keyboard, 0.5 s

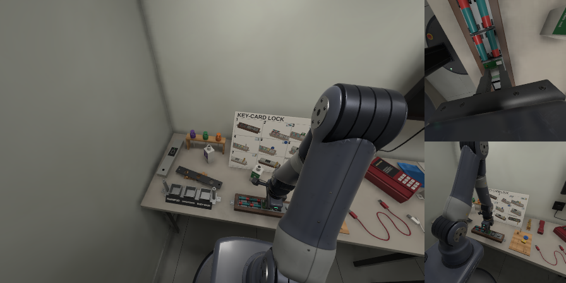R 249 718 284, 0 100 1, 16 -1 99, 19. Base. Camera 768, 0 73 68, 100 0 0

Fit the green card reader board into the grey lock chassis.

> z15
